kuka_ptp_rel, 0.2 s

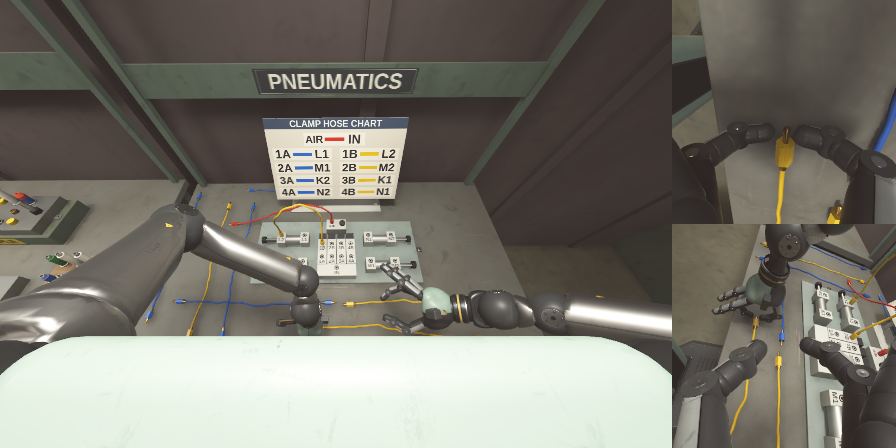R joints 58 85 -120 134 -5 14 92, 251 -132 229, 12 88 -47, 92 9 39, 30, tips 0 -25 145, 23 101 131, 0 22 147, -23 103 129. L joints 60 17 -123 107 -57 -36 -2, 232 75 2, -7 1 -100, 100 2 -7, 15, tips 0 18 129, 23 -103 129, 0 -15 131, -23 -103 129. Torso joints 925. Base. Head 0 57. Camera 123 -2 818, 54 0 -84, 0 -100 0

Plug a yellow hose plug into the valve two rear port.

R: GRIP(30.2)
L: GRIP(12.5)
L: SET_thumb({thumb_x 0.0, thumb_y -1.8, thumb_z 0.0})
L: SET_middle({middle_x 0.0, middle_y 2.7, middle_z -0.1})
